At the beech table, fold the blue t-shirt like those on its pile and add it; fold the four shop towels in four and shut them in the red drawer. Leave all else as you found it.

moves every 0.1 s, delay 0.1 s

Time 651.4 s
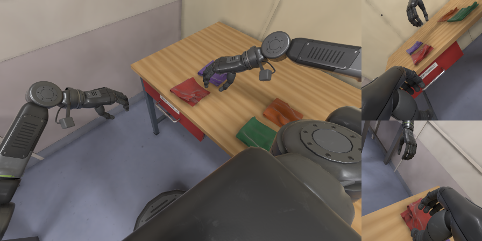C557 R535605357483598504405482526041t514519624i521575625m504575626r487576622l472578609e619543298 L443622337520597513419524447046t515483624i521423625m504423625r487422622l472420610e400595246 E466554

R500520499e498515500 L500521499499500500500e501530503
R500520499e498516500 L500520499e501530503
R499521499e497516501 L500520499500500500500e501531503
R499517499e498515499 L499516500e499529503
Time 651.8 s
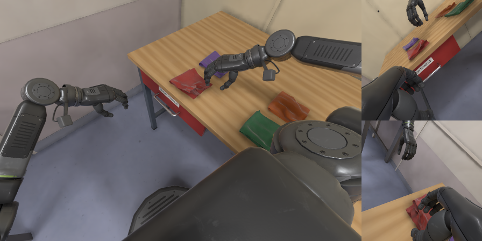C559 R537604353483598504405482526041t514519624i521575625m504575626r487576622l472578609e621539294 L446621333520597513419524446046t515483624i521423625m504423625r487422622l472420609e403597243 E466554

R499510499e498513497 L500509499501500500500e498524504
R500501499 L499501499e499513503
hold
L500498499
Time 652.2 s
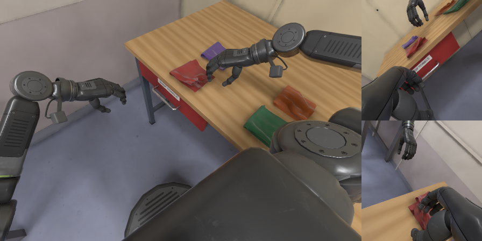C560 R540600350483598505405482526041t514519624i521575625m504575626r487576622l472578609e622537290 L448617330520597513419524447046t515483624i521423625m504423625r487422622l472420610e405600241 E466554

hold
hold
L501501500
L504503500501499499500t500501500i500499500m500499500r500499500l500499500
